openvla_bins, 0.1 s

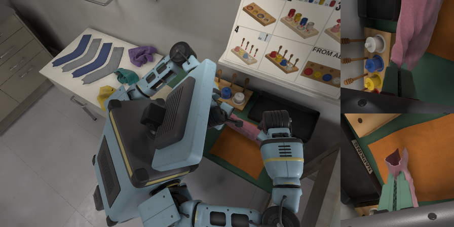R 409 97 865, 29 35 89, -62 77 -10, 2. L 271 6 947, 53 -4 85, -43 84 32, 2. Base. Camera 1813, -15 -50 -85

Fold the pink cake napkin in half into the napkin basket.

128 128 128 128 128 128 0 128 128 128 128 128 128 8 128 128 128
